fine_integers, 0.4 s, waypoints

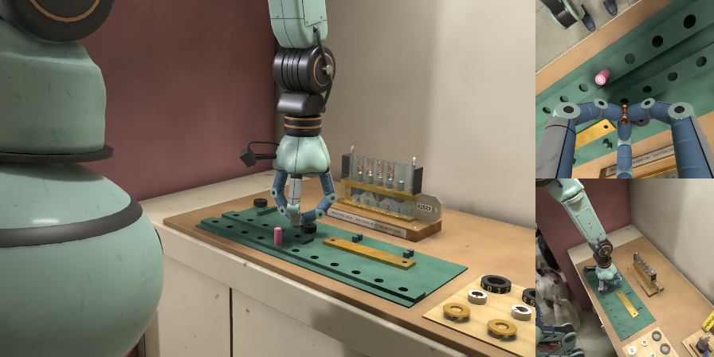R 384 12 33, -1 0 -100, 86 50 -1, 7, tips 0 -12 132, 10 5 132, -10 5 132. Base. Camera -265 -565 341, 68 68 -26, 71 -70 1
38362,1208,3265,-15613,-27148,128,677,0,-1196,13165,1010,522,13163,-957,508,13184,0,0,0

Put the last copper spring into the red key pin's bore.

43670,-1278,9602,-15608,-27137,139,0,0,-684,12856,275,108,12678,-249,94,12687,-10,1,0
